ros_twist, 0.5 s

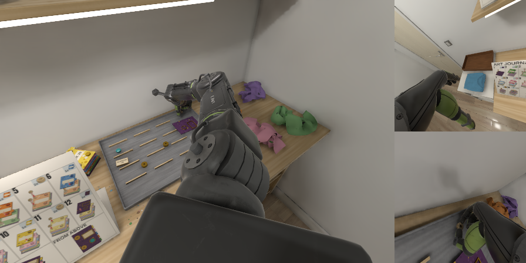R 322 -789 12, 1 0 -100, -7 -100 0, 5, tips 18 32 106, 18 60 108, 6 43 67, -10 41 60, -21 40 55. L 498 221 524, 0 0 -100, -100 0 0, 96, tips 15 12 123, 21 -106 124, 4 -106 125, -13 -107 122, -28 -104 102. Base. Head -75 45. Camera 44 -81 621, 18 -69 -70, -97 -26 0

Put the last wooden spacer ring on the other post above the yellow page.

right_twist: {linear: {x: 0.086, y: 0.116, z: 0.085}, angular: {x: 0.00, y: 0.00, z: 0.40}}
right_gripper: {position: 0.002}
right_thumb: {thumb_x: 0.000, thumb_y: 0.000, thumb_z: 0.000}
right_index: {index_x: 0.000, index_y: 0.000, index_z: 0.000}
right_middle: {middle_x: 0.000, middle_y: 0.000, middle_z: 0.000}
right_ring: {ring_x: 0.000, ring_y: 0.000, ring_z: 0.000}
right_little: {little_x: 0.000, little_y: 0.000, little_z: 0.000}
left_twist: {linear: {x: -0.001, y: 0.000, z: 0.000}, angular: {x: 0.00, y: 0.00, z: 0.00}}
left_gripper: {position: 0.096}
left_thumb: {thumb_x: 0.000, thumb_y: 0.000, thumb_z: 0.000}
left_index: {index_x: 0.000, index_y: 0.000, index_z: 0.000}
left_middle: {middle_x: 0.000, middle_y: 0.000, middle_z: 0.000}
left_ring: {ring_x: 0.000, ring_y: 0.000, ring_z: 0.000}
left_little: {little_x: 0.000, little_y: 0.000, little_z: 0.000}
cmd_vel: {linear: {x: 0.000, y: 0.000}, angular: {z: 0.000}}
head: {pan: 0.00, tilt: 0.00}
